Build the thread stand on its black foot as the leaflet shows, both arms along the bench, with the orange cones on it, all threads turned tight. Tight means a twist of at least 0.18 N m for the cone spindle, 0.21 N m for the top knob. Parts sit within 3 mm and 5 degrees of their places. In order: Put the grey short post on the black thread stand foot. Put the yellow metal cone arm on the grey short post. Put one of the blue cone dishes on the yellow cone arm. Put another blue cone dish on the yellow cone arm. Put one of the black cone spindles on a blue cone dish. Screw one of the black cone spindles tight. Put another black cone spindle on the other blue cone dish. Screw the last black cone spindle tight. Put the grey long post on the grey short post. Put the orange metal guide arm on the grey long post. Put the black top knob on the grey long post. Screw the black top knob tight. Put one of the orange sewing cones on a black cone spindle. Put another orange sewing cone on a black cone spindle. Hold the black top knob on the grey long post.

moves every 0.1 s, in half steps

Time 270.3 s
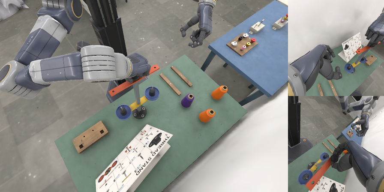C566 R492609321499600501567501574023t515528624i523567625m506566625r491540563l479539557e407587305 L542606359443579476462500592023t517480607i517427608m506456574r490460566l479461560e576614457

R498498501499604498500t503524492i499487497m500487496r500500497l500500498
R501498502499604498500t503523493i499488497l500500498
R501498502498600501500t503520493i498490497m500489496r500500497l501501498
R499498503498594501500t502516495i498493498m499491497r499500497l501501498e473432513
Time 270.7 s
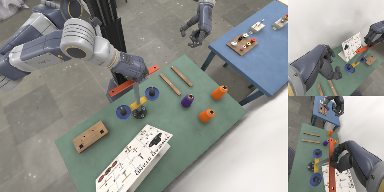C566 R492609321499600501599501514023t515528624i524566625m507566625r491540561l479539555e393582310 L542606359443579476462500592023t517480607i517427608m506456574r490460566l479461560e576614457

R499498503500590500500t502511497i499496499m499494498l500501498
R499498503500590500500t502510497m500495498r500501498l500500498
R499498503500588500500t502510498r500501498l500500498e553452480
R499498503500592500500t501511497l500501498e590488464
